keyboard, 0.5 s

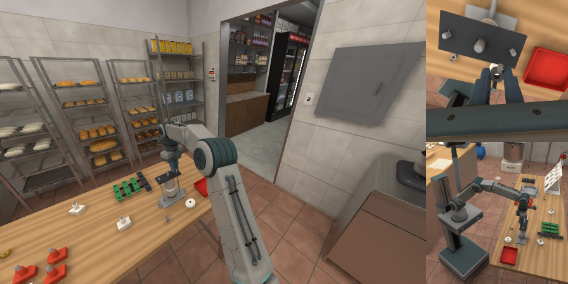R -203 474 601, 0 100 0, 49 1 87, 17. Base. Camera 697, 0 47 89, 100 0 0

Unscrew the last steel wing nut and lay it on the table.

> d8 f25 s90 e17 x17
